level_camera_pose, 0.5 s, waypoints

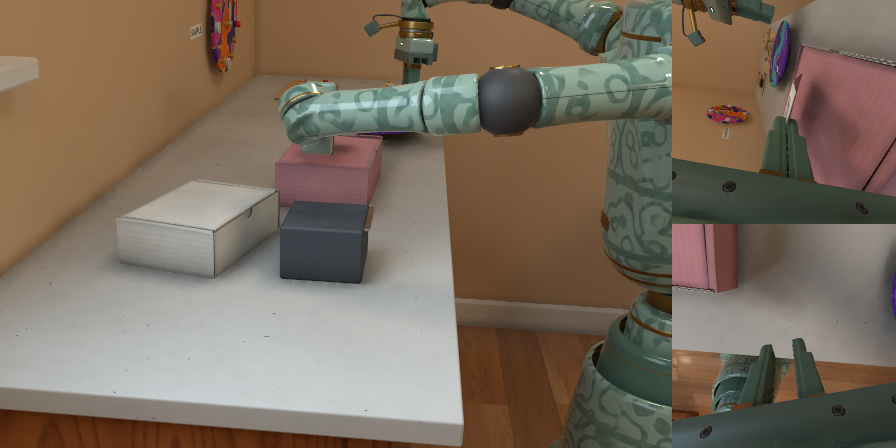R 153 300 1658, -4 100 -5, -19 4 98, 19. L -5 296 1406, 14 25 96, -4 97 -25, 0. Base. Camera 1285, 1 32 95, 100 -3 0
R538575664496600495481504598019 L499574602514525596496597475000 B500500500

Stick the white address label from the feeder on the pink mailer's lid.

R524575651491598485436506577011 L499574601
